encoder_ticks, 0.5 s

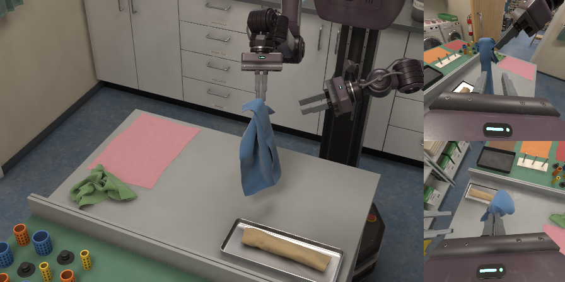R joints 17 -8 -7 116 19 -99 -33, 570 -140 1222, 54 22 -81, 37 -93 0, 3. L joints 34 42 -47 108 -34 -3 53, 529 -26 1198, 39 -85 -34, -91 -42 0, 33. Torso joints 944. Base. Camera 1772 272 2069, -71 -33 -62, -41 91 -1
2242,1958,1970,3363,2267,923,1676,3,2438,2527,1508,3277,1662,2009,2646,33,944,0,0,2048

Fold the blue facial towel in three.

2241,1958,1970,3363,2267,923,1675,5,2438,2527,1508,3277,1662,2009,2646,33,944,0,0,2048
